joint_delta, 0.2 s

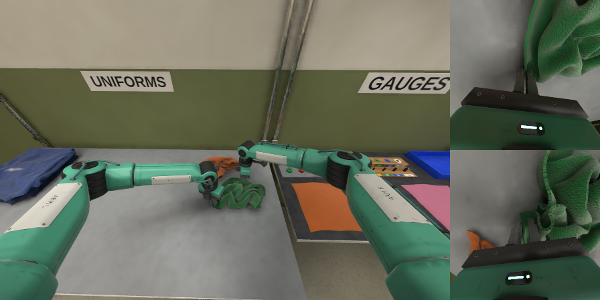R joints 76 19 -100 68 86 -74 -35, 667 -102 814, -7 1 -100, -99 8 7, 15. L joints 72 26 -99 96 -105 72 46, 534 53 815, -4 -8 -100, -45 -89 9, 4. Torso joints 675. Base. Head 0 40. Camera 141 0 1476, 76 0 -64, 0 -100 0

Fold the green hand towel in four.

R498502499506497503505497 L498499499498500499499499 B500500500
